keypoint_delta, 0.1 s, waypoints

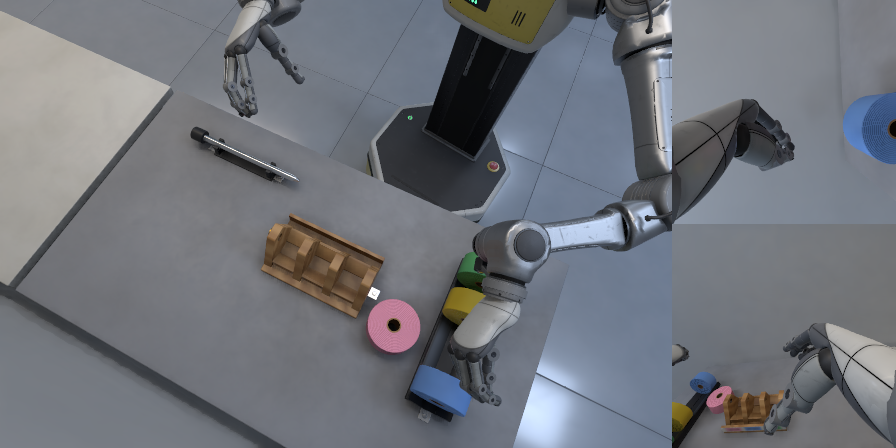R -100 610 502, 44 67 -59, -67 -19 -72, 104, tips 9 -10 133, 25 112 135, 7 113 135, -11 113 131. L 241 719 16, 28 52 -81, 88 21 44, 0, tips 18 -47 134, 25 -59 136, 6 -55 135, -12 -55 131. Base. Camera 1734, 1 92 38, 100 -1 0

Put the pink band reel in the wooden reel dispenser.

R500500500500500500500500500 L492493490505537533501534523t500497500i500503499m500501500r500500500 B499500500
